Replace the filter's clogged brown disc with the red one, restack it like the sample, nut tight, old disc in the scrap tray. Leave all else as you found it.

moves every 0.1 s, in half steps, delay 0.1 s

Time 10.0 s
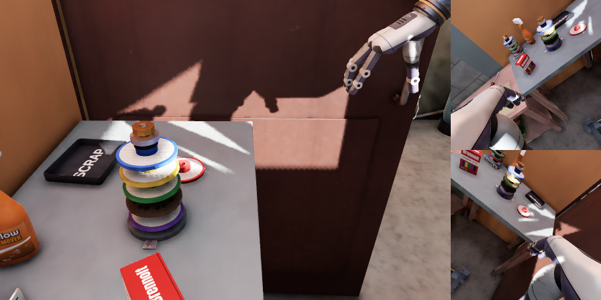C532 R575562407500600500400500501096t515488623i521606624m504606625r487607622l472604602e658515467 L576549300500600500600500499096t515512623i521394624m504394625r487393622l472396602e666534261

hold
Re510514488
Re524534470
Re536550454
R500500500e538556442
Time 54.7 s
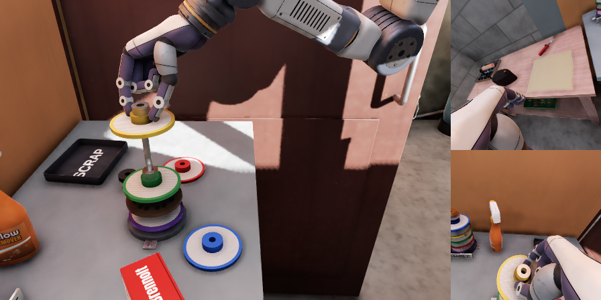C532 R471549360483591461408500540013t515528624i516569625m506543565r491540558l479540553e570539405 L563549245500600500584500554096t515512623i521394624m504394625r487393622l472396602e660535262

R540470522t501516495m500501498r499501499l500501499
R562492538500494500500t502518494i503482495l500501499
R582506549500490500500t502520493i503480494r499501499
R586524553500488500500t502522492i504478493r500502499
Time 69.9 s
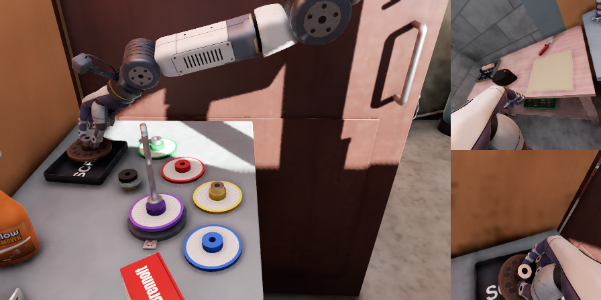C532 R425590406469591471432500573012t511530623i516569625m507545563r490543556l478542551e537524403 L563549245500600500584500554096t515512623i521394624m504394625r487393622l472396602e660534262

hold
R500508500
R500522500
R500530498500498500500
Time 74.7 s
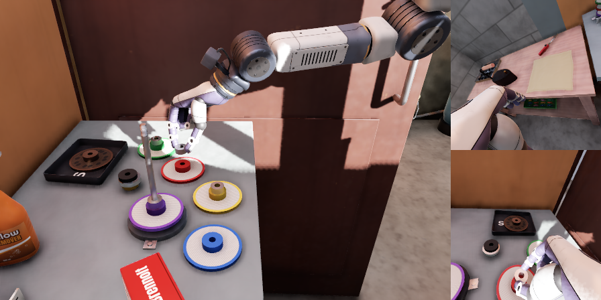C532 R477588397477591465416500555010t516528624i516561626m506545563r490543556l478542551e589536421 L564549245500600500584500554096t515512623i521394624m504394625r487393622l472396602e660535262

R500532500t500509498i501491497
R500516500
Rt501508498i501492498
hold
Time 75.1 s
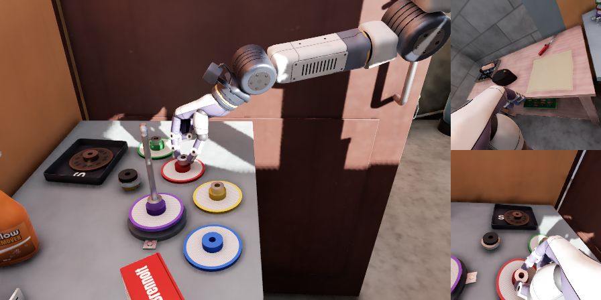C532 R477593397477591464416500555010t515528624i515562625m506545563r490543556l478542551e589537419 L563549245500600500584500554096t515512623i521394624m504394625r487393622l472396602e660534262

Rt501509498
Rt501508498
R496502502
R494506504500498500500t501506499i501493498m500500501l500500501
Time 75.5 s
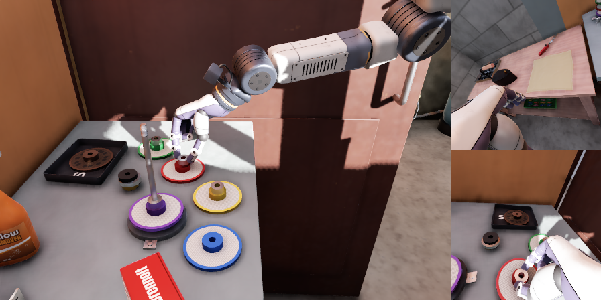C532 R477594397477591464416500555010t515529624i515562626m506545563r490543556l478542551e589537419 L563549245500600500584500554096t515512623i521394624m504394625r487393622l472396602e660534262

R494508504500496500500r500500501
R498508504500494500500t501504499i501495499
R500504502t500502500i500498500
R500502500500500500500t500499500i500501500m500500499r500500499l500500499
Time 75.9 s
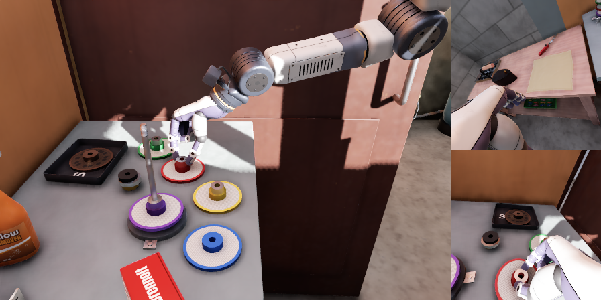C532 R476595398478591464415500552011t516528624i516562626m506545563r490542557l478542552e588536421 L563549245500600500584500554096t515512623i521394624m504394625r487393622l472396602e660534262

R500502500t499497500i499503500
R500502500500504500500t499495500i499505500
Rt500487499i500516499m500501504r500498503l501498503
R500500498500504500500t500492500i500512500m500499505r500498507l501499503
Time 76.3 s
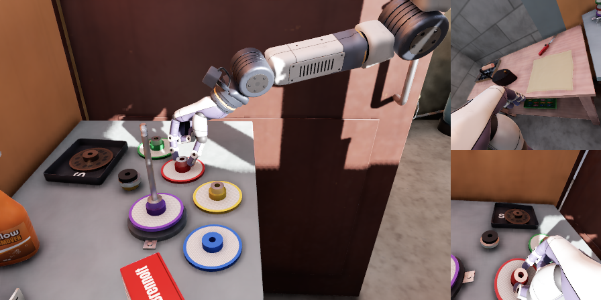C532 R476595398477591464416500554016t515524625i515566626m506545562r490542556l478542551e588536420 L563549245500600500584500554096t515512623i521394624m504394625r487393622l472396602e660534262

Rm500499508r500500505l501498506
Ri500501500m500499508r500500503l500500504
Rr500500502l500499502
Rm500500504r500500502l500500502
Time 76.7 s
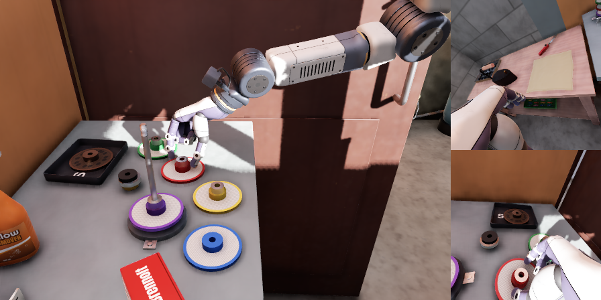C532 R476595398477591465416500555028t515517624i515577626m506543570r490541562l478540556e588537419 L564549245500600500584500554096t515512623i521394624m504394625r487393622l472396602e660534262

Rr500500502
Rt500505499i500496499r500500503l501500503
R502502496t500510499i501491499m500500498r500500501l501500500
R502508494t500504500i500496500m500501500r500499502l501500501
R502514496500498500500t500498500i500501500m500500501
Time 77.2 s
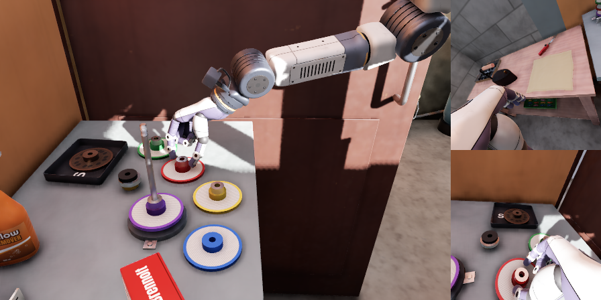C532 R476595397477591465416500555019t515523624i515571625m506543573r490541565l479539558e588537419 L563549245500600500584500554096t515512623i521394624m504394625r487393622l472396602e660534262

R502516500t500502501i500497501
R500508500500500500500i500496500m500500501
R500504500t500504500
R500500500
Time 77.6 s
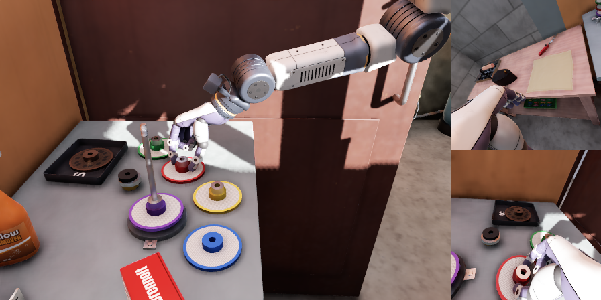C532 R477598397477591464416500554018t515524625i515570626m506543574r490540566l479539559e588537418 L563549245500600500584500554096t515512623i521394624m504394625r487393622l472396602e660534262

Rt501512497i501488497m500500498r500501499l500500499
Rt502523493i503478493m500500497r500500497l500500497
Rt503533487i505468487m500500497
R500498500t503532488m500500497r500500497
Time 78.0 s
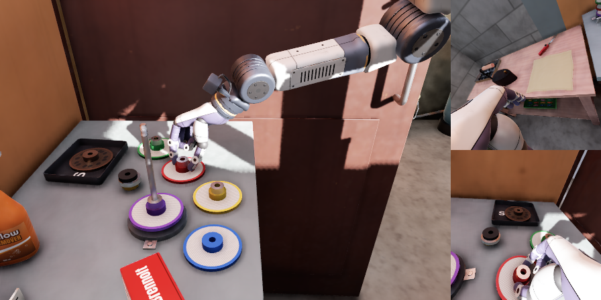C532 R477598397477591464416500554015t515526624i515568625m506544573r490540565l479539558e588537418 L563549245500600500584500554096t515512623i521394624m504394625r487393622l472396602e660534262

R500488500m500500497r500500497l501501498
R500474500t503529489i505470488m500500497r500500497l501501498
R500448500500498500500t502527491i504473490m500500497r500500497l500501498
R500424500500496500500t502523492i504476492m500500497r500500497l500500498
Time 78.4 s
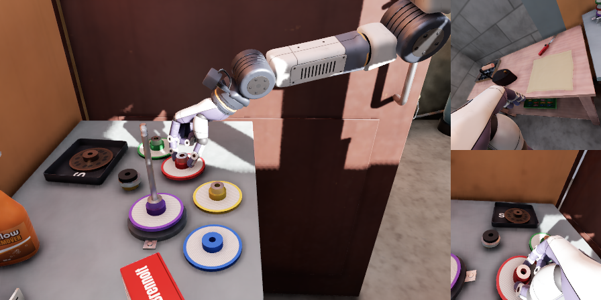C532 R477594397477591465416500554014t515527624i515567625m506544569r490540561l479540555e589537419 L563549245500600500584500554096t515512623i521394624m504394625r487393622l472396602e660534262

R500402500500494500500t502520494i504479494m500500497l500500498e498484542
R500390500500494500500t501518495i503482495m500500497r500501498l500500498e492480546
R498382494500494500500t501516496i503483495m500500497l500501498e484482542
R496384484500492500500t501514496i502484495m500501498r500501498e474484532
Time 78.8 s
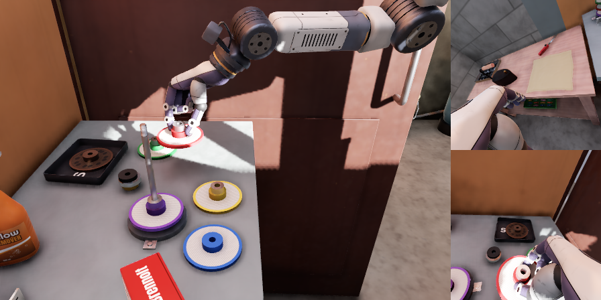C532 R477574397478591464414500551014t515526624i515568625m506544565r491540558l479541552e589534426 L563549245500600500584500554096t515512623i521394624m504394625r487393622l472396602e660535262

R492394464500490500500i502485496m500501498r499501499e462490516
R488402446500490500500t501517495i502483495r499501499e450496500
R487422422500492500500t502521494i503480494r499502499e440504480
R483444406500492500500t502523493i503478493
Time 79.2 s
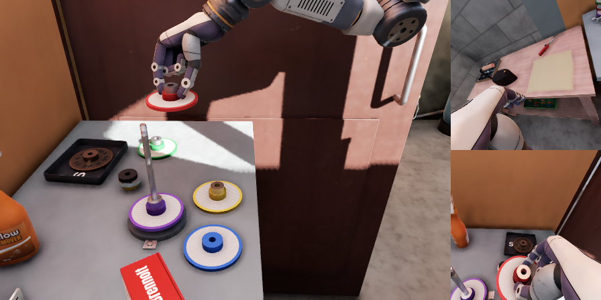C532 R475553389480591463411500546015t515526624i516567625m506545563r490541557l478541551e582532429 L564549245500600500584500554096t515512623i521394624m504394625r487393622l472396602e660534262

R481466394498492500500t502524493i503476492
R481482392498492500500
R485494406i503477492
R489500428500496500500t502522493i503478493
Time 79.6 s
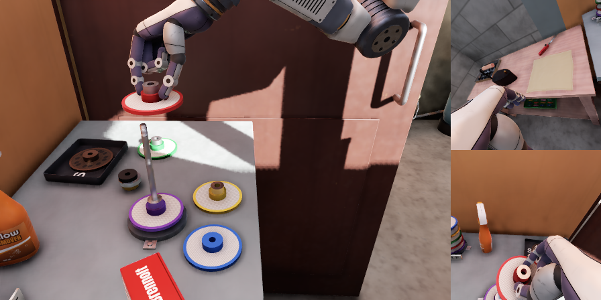C532 R472547367482591461409500541015t515526624i515567625m507545563r490543556l478541551e569535419 L563549245500600500584500554096t515512623i521394624m504394625r487393622l472396602e660534262

R492510458t502521494i503480494
R496518480t501519494i503481494
R500516496t501518495
Ri503482495
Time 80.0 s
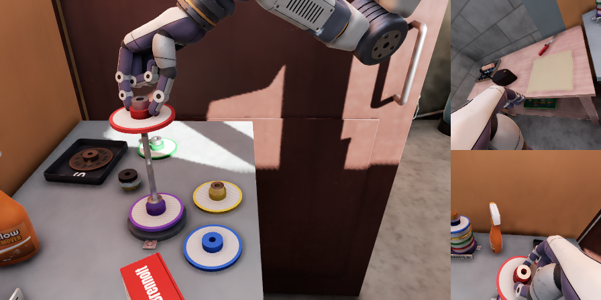C532 R470549360483591461408500540015t515526624i515567625m507545563r490543556l478541551e566536412 L563549245500600500584500554096t515512623i521394624m504394625r487393622l472396602e660534262

Rt501517495i503483495
hold
hold
hold
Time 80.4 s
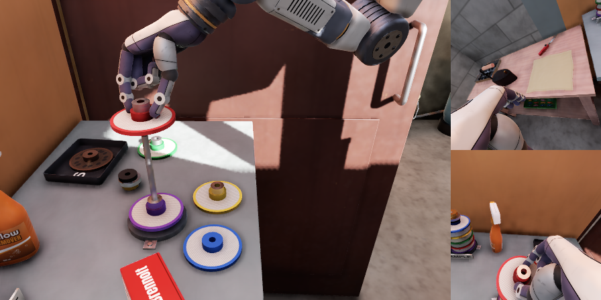C532 R470549359483591461408500540015t515526624i515568625m507545563r490543556l478541551e566536412 L563549245500600500584500554096t515512623i521394624m504394625r487393622l472396602e660534262

R498500500498500502500t502518495i503481494
R498502502
Rt502519495
R500506500
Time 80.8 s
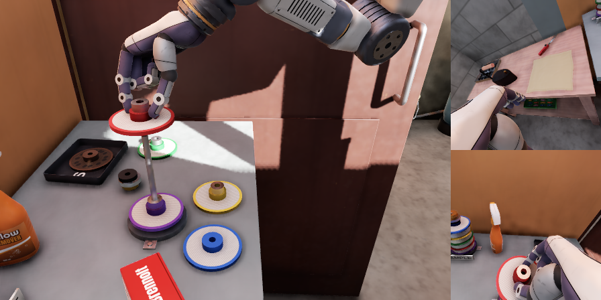C532 R470550360482590460408499540015t515526624i515567625m507545563r490543556l478541551e567536412 L563549245500600500584500554096t515512623i521394624m504394625r487393622l472396602e660534262

R500508500
R500512500
R500512500
R500512500
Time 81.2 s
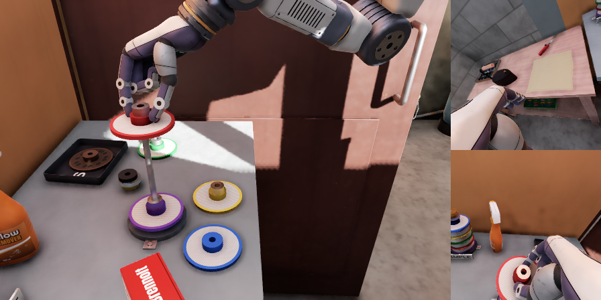C532 R470551360482590461408499540015t515526624i516567625m507545563r490543556l478541551e567536413 L563549245500600500584500554096t515512623i521394624m504394625r487393622l472396602e660534262

R500512500
R500510500
R500510500
R500512500
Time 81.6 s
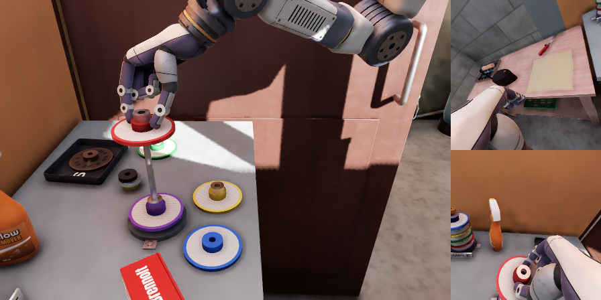C532 R470554360482590460408499540015t515526624i516567625m507545563r490543556l478541551e568537412 L563549245500600500584500554096t515512623i521394624m504394625r487393622l472396602e660534262

R502512500e502500508
R502510500
hold
R500504500
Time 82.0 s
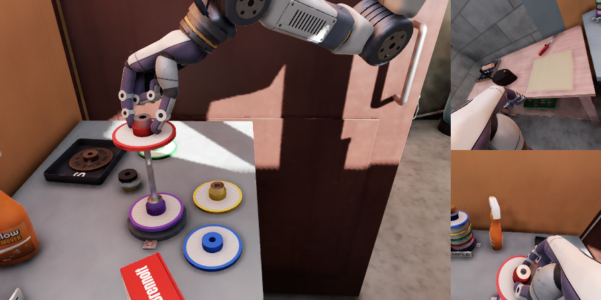C532 R470556360482590460408499540015t516526624i516567625m507545563r490543556l478541551e569537413 L564549245500600500584500554096t515512623i521394624m504394625r487393622l472396602e660535262

Rt501520494i502480494
hold
hold
R500502500
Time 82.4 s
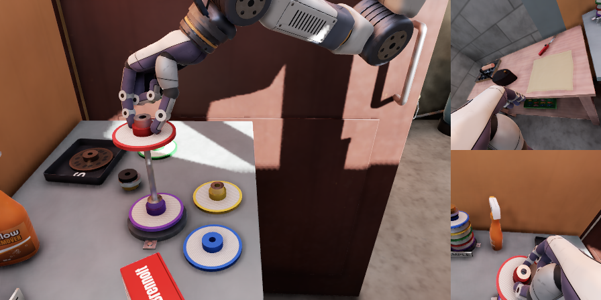C532 R470556360482590460408499540015t516526624i515567625m507545563r490543556l478541551e569537413 L564549245500600500584500554096t515512623i521394624m504394625r487393622l472396602e660535262

R500500502
hold
Rt500519495i503482495
R500504500
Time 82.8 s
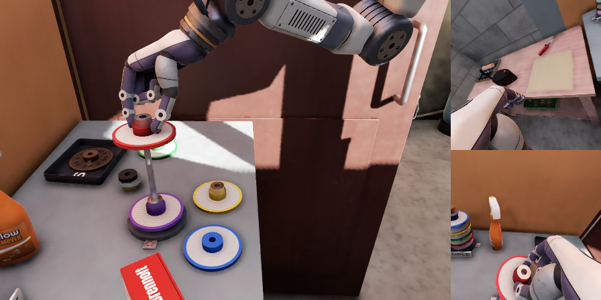C532 R470556360482590461408499540015t516526624i515567625m507545563r490543556l478541551e569537413 L563549245500600500584500554096t515512623i521394624m504394625r487393622l472396602e660535262

R502504500
Rt501517495i503482495
R500500500i503483495
Rt501515496
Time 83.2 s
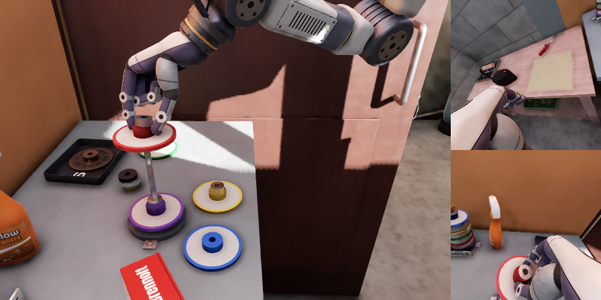C532 R470556360482590460408499540015t515527624i515568625m507545563r490543556l478541551e569537413 L563549245500600500584500554096t515512623i521394624m504394625r487393622l472396602e660535262

R500500500i502484495
Rt501516496i502483495
R500498500t501517495i502482495
R500494500
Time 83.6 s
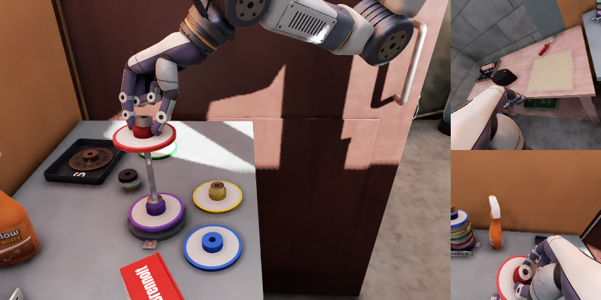C532 R470556360482590460408499540015t515526624i515568625m506545563r490543556l478541551e569537413 L563549245500600500584500554096t515512623i521394624m504394625r487393622l472396602e660535262

R500488500
R500488500
hold
hold
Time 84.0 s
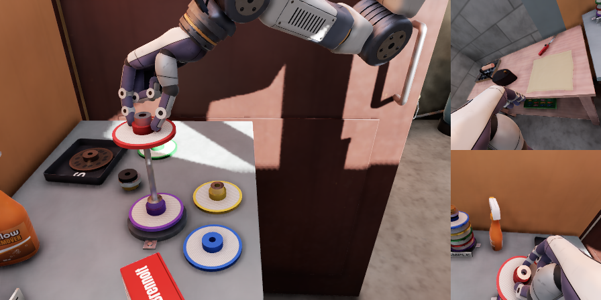C532 R470555360482590461408499540015t515526624i515568625m507545563r490543556l478541551e568537413 L563549245500600500584500554096t515512623i521394624m504394625r487393622l472396602e660535262

hold
R500504498
R500508500t502516496i503484495
R502510500
hold
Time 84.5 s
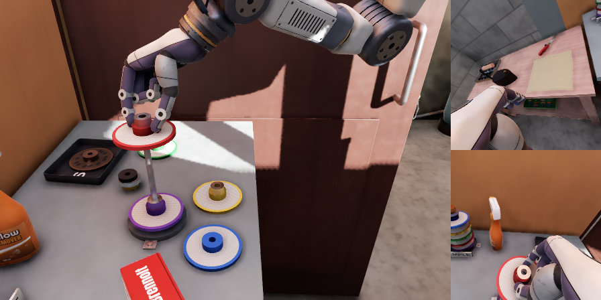C532 R470556360482590461408499540015t515526624i515568625m507545563r490543556l478541551e568537413 L563549245500600500584500554096t515512623i521394624m504394625r487393622l472396602e660535262

Rt501518495i502482495
Rt501521494i502480494
Rt502521494i503479494
R500502500t502520494i503480494
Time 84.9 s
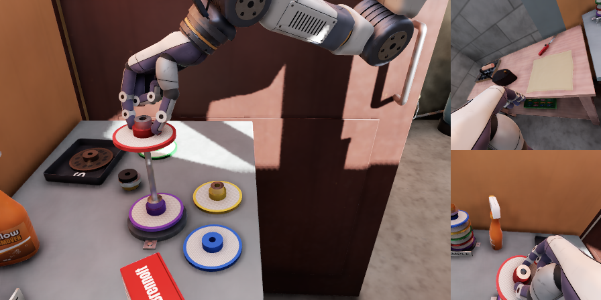C532 R470556360482590460408499540015t515526624i515568625m507545563r490543556l478541551e569537413 L563549245500600500584500554096t515512623i521394624m504394625r487393622l472396602e660535262

R500512500t502519495
R500524500t502518495i502481494
R500542500i502482494
R500556500t502517496i502483495
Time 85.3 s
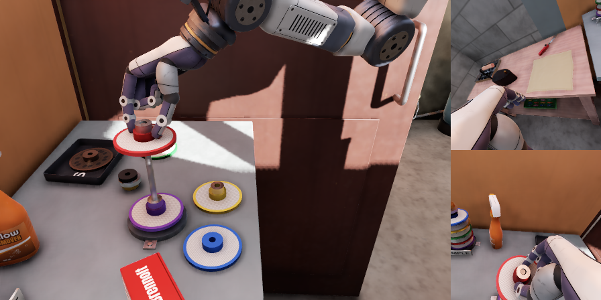C532 R470559360482590461408499540015t515526624i516568625m507545563r490543556l478541551e570537413 L563549245500600500584500554096t515512623i521394624m504394625r487393622l472396602e660535262

R500570500
R500582500t502517495
R502586502
R502580502t502516495i502484495e510502494
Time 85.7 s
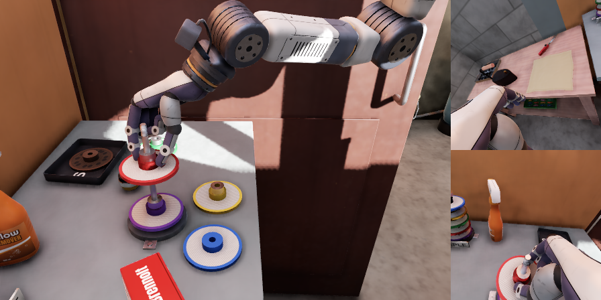C532 R470572360482590460408500540015t515526624i516567625m507545563r490543556l478541551e573538411 L563549245500600500584500554096t515512623i521394624m504394625r487393622l472396602e660535262

R500560500500498500500
R500540500t501514496i501485496
Rt500506499i500494499
R502504500500502502500t500499500i500501500
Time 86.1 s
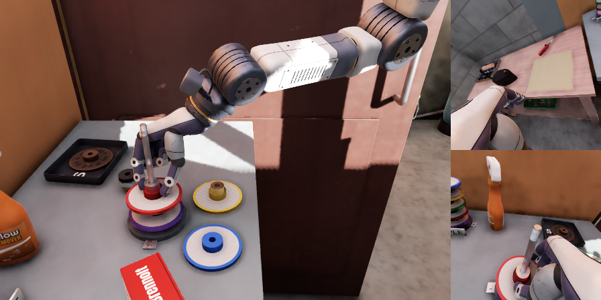C532 R470585360483590460408500539015t516526624i516567625m506545563r490543556l478541551e574538410 L563549245500600500584500554096t515512623i521394624m504394625r487393622l472396602e660534262

R502498500t500497500i501503500
Rt500496500i501505500
Rt500492500i501508500m500499504r500500503l500499502
Rt500494500i500506500m500499506r500499504l500498505
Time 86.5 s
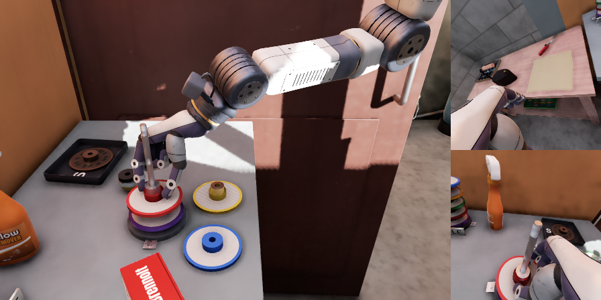C532 R470586360482590460408499540020t516523624i516571625m507545563r490543556l478541551e575539410 L564549245500600500584500554096t515512623i521394624m504394625r487393622l472396602e660535262

Ri499503500r501497505
R500492500m500500506r500498505
R500476502m500500506r500500504l501500502
R504464510r500501504
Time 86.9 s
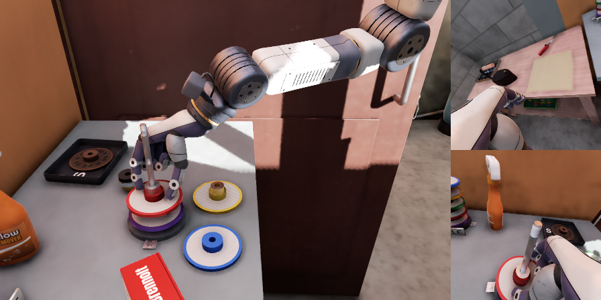C532 R470585360482590460408499540028t515518624i515577625m506544569r490540561l478539556e575539410 L563549245500600500584500554096t515512623i521394624m504394625r487393622l472396602e660535262

R512468526r500500502l500500502
R518480548r500500502l500500502
R521490572500504498500m500500501r500499501
R513496586500510498500
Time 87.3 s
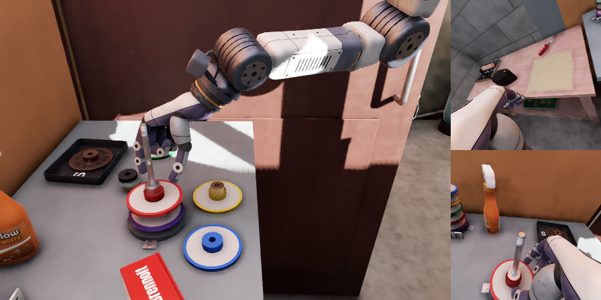C532 R472579365482590461408499540028t515517624i515576626m506544574r490541565l478539558e577538415 L563549245500600500584500554096t515512623i521394624m504394625r487393622l472396602e660535262

R495498594500520500500l501500501
R477500598500528500500e506494518
R467500600500534500500e494496508
R463502602502534500500
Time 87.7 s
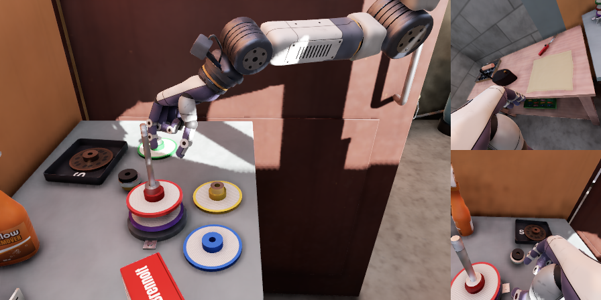C532 R472579383477590463414500551028t515517624i515576626m506544574r490540566l479539559e581536422 L564549245500600500584500554096t515512623i521394624m504394625r487393622l472396602e660535262

R463500602502534498500
R465502600500534498500
R467504592500534500500
R473518578502532500500e478502486
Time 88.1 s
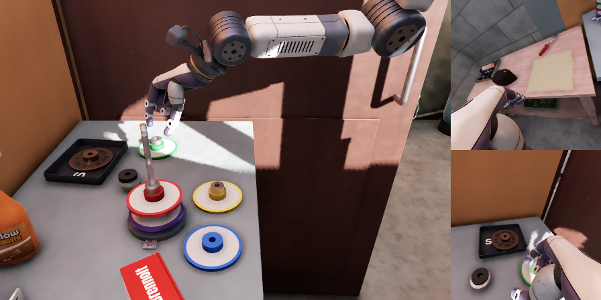C532 R464579404470590469429500570028t515517624i515576626m506544574r490540566l479539559e578535422 L563549245500600500584500554096t515512623i521394624m504394625r487393622l472396602e660534262

R480534558502532500500e478506476
R486548540502530500500
R494552518500524500500
R498544504500516500500
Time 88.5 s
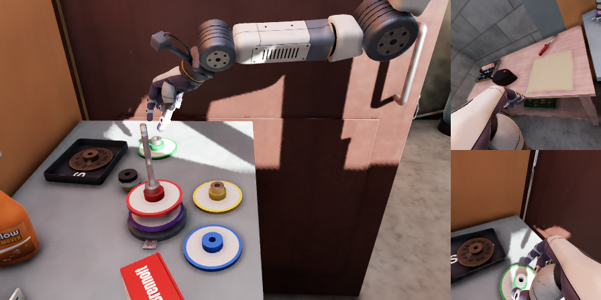C532 R460585418464591477446500584028t515517624i515576626m506544574r490540566l479539559e573536417 L564549245500600500584500554096t515512623i521394624m504394625r487393622l472396602e660535262

R500524500
hold
hold
R500518502t499502500i500498500
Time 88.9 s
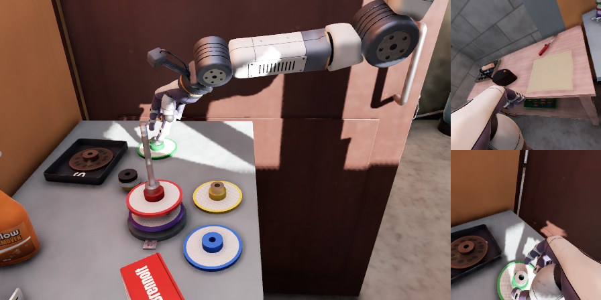C532 R459591418463590480452500588028t515517624i515576626m506544574r490540566l479539559e572537413 L563549245500600500584500554096t515512623i521394624m504394625r487393622l472396602e660535262

R500534502t500505499i501494499m500500499
R502538500t500501500i500499500m499500500
R500526500t501508499i501492499m500500499r500500499l500500499
R500514500t500503501i500497501m500500501r500501500l500499500
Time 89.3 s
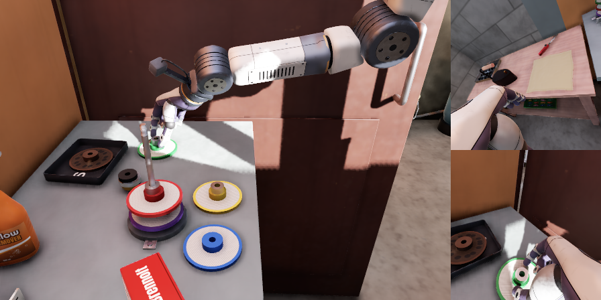C532 R459596419463591479452500588023t515520624i516573625m506544574r490540566l479539559e571538412 L563549245500600500584500554096t515512623i521394624m504394625r487393622l472396602e660535262

Ri500496500
Rt499502500i499502500r500500501l500500501
Rt499504500
Rt500513497i501486497m500500499r500500499l500501499
Rt503529490i505469489m500500497r500500497l500500497
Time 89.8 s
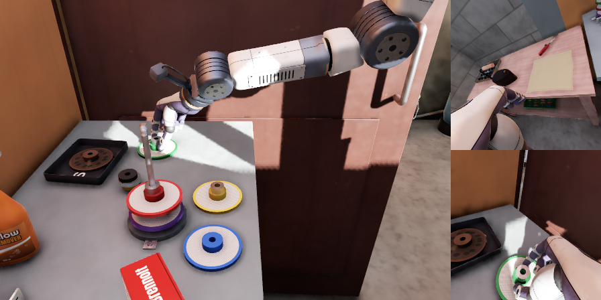C532 R459598419463590479452500588018t515525624i515571625m506544575r490540566l479539560e571538411 L563549245500600500584500554096t515512623i521394624m504394625r487393622l472396602e660535262

Rt506541479i508456478l501500497
R500494500t505538482i505461481m500500497r500500497l501501497
R500484500t505536483i501462481m500500497r500500497
R500460500500496500500t506534485i504463483m500500497r500500497l500500498
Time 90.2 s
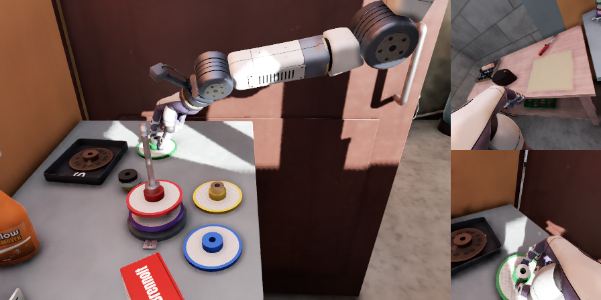C532 R459597419463591480452500588012t514529623i517568625m506544572r490540563l479539557e571538411 L563549245500600500584500554096t515512623i521394624m504394625r487393622l472396602e660535262

R500432498500490500500t506530488i505468487m500500497r500500497l500500498
R500406494500484500500t505525491i503473490m500500497r500500497l500500498e512488548
R502392486500478500500t504521493i503478493m500500497l500501498e510482556
R504388472500474500500t501517495i503482495m500500497r500501497l500501498e504480554
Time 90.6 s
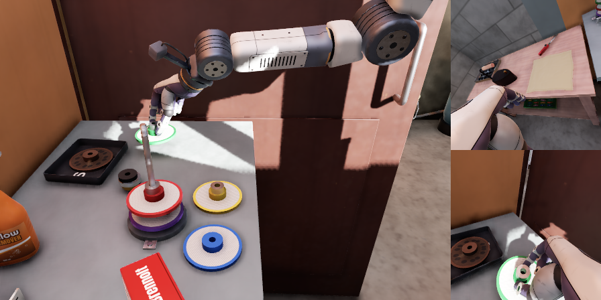C532 R459588418464591478448500585013t515528624i515568625m506544568r490540560l479540554e573537417 L563549245500600500584500554096t515512623i521394624m504394625r487393622l472396602e660535262

R506388458500472500500t501514496i503484496m500500497l500501498e498480544
R510398444500472500500t500512497i503486497m500500497e492484534
R513408430500470500500m500501498r499501499l500501499e486486524
R515422414500470498500t500517495i502482495e482490512
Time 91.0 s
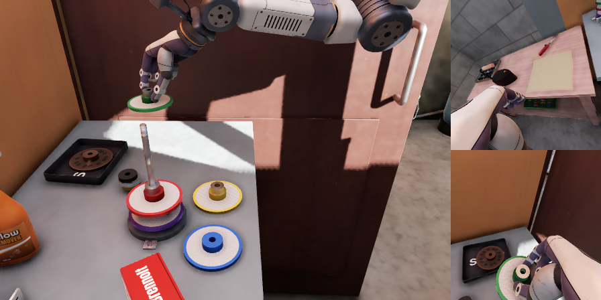C532 R461563410469591472432499573014t517527624i515568625m507544564r491541557l478541552e573533426 L563549245500600500584500554096t515512623i521394624m504394625r487393622l472396602e660534262

R517438402498472500500t501520494i502480494m500501499r499501499e478494500
R517452394498474500500t502522493i503478493r500502499
R519468390500474500500
R519478386500476500500i503479493
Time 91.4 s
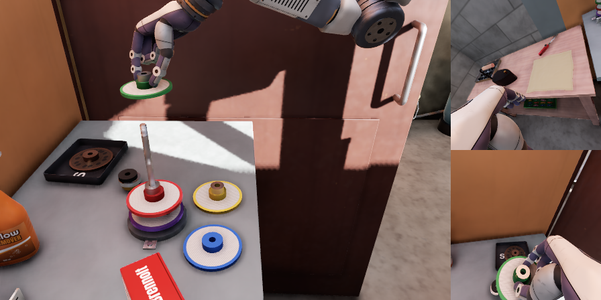C532 R465550391475591466419500558015t516526624i515567625m507545563r490542556l478542551e569532426 L563549245500600500584500554096t515512623i521394624m504394625r487393622l472396602e660534262

R521490386498476500500
R519494394498480500500
R515500414500484500500t501521494e482506470
R510506440500490500500
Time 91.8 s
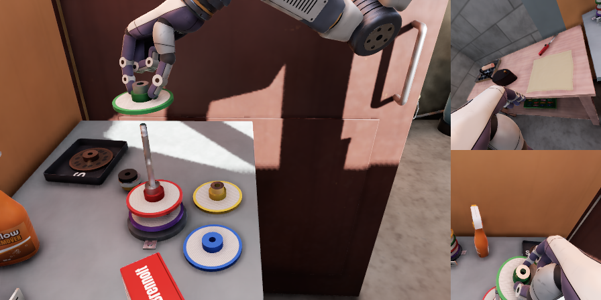C532 R469547368481591462411500545015t516527624i515567625m507545563r490543556l478542551e565534419 L563549245500600500584500554096t515512623i521394624m504394625r487393622l472396602e660534262

R506516468500494500500t501520494i503480494
R504518488
Rt501518495i503481495
R500502500i503482495
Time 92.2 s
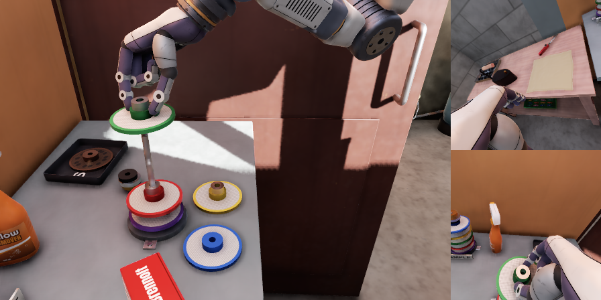C532 R470549360483591462408500540015t515526624i515567625m507545563r490543556l478542551e564535415 L563549245500600500584500554096t515512623i521394624m504394625r487393622l472396602e660534262

hold
Rt501516496i503483495
Rt501515497i503485496
R500500502498500502500t501514497i502486496
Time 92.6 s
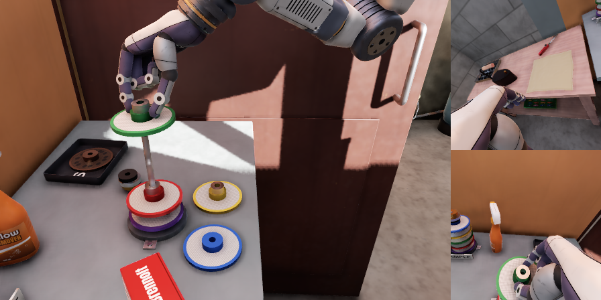C532 R470549359483591462408500540015t515526624i515567625m507545563r490543556l478542551e565535415 L563549245500600500584500554096t515512623i521394624m504394625r487393622l472396602e660534262

R500500502496500506500
R500502502496500506500t501513496
R500502500t501513497i502487497
R500506500i502488497
